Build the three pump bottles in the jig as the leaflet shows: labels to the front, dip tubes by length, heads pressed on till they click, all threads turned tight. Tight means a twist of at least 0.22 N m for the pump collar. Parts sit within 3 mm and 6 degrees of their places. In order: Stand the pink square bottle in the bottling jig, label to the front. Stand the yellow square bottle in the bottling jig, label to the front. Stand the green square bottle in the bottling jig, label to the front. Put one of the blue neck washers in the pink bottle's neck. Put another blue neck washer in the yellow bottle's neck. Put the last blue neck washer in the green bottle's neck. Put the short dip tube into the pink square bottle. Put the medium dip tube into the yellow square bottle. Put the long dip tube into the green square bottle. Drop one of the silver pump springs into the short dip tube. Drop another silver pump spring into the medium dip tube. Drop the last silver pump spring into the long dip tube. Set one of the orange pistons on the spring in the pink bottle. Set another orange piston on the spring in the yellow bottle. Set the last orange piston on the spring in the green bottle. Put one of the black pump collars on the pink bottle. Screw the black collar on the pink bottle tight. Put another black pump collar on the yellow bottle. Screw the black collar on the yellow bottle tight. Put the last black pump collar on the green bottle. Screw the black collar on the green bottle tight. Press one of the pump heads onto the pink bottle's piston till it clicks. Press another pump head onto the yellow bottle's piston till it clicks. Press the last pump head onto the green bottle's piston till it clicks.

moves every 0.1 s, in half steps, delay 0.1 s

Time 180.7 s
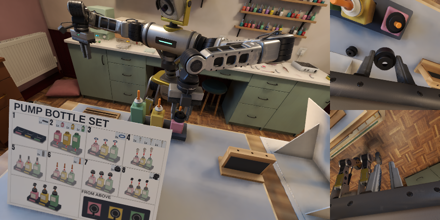C538 R406581449500600500411500546018e396548516 L522590360500600500600500510043e590523374

L431452570501440498500
L441480558501450498500
L457512542502462501500
L477532523500480503500
L493536508e488504495
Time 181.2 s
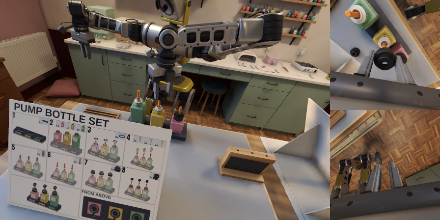C538 R406581449500600500411500546018e396548516 L507584375500600500585500553043e577516374

L500522500
hold
hold
hold
L500502500
L498508499
